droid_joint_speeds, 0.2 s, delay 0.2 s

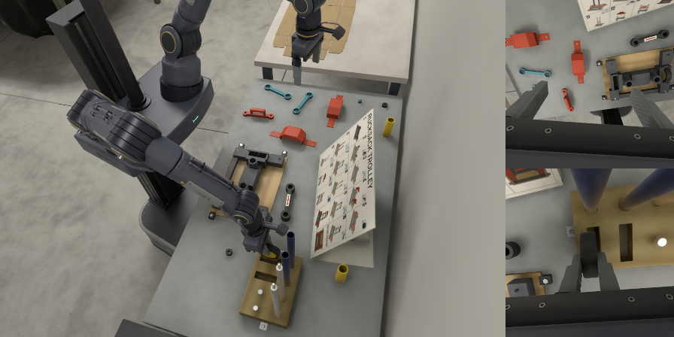R joints 4 65 0 72 -30 34 3, 627 -195 109, 20 5 -98, 25 -97 1, 20. L joints -3 27 0 79 -21 76 8, 516 257 402, 0 0 -100, 0 -100 0, 110. Torso joints 586. Base. Camera 905 -533 1095, -39 46 -80, 84 54 -10

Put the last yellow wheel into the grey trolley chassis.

[-0.49, -0.12, -0.13, 0.39, 0.05, 0.03, 0.47, 1.00, 0.00, 0.00, 0.00, 0.00, 0.00, 0.00, 0.00, 0.00, 0.001, 0.000, 0.000, 0.00]
